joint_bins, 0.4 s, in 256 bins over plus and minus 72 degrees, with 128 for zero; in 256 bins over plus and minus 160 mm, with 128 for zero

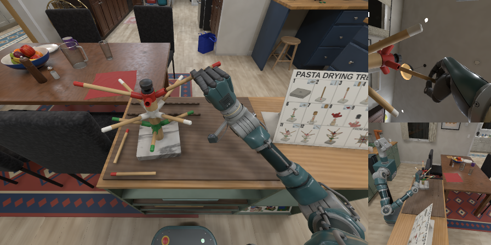R joints 24 42 -30 119 16 31 0, 486 -27 322, 73 62 29, -55 28 79, 1, tips 18 34 106, 18 56 108, 6 45 64, -10 43 57, -21 42 52. Torso joints 617. Base. Head 0 50. Camera 129 -4 534, 64 0 -77, 0 -100 0

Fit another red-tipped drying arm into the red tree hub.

128 125 126 128 127 127 126 0 128 128 128 128 128 128 128 128 128 128 128 128 128 128 128 128 128 128 128 128 128
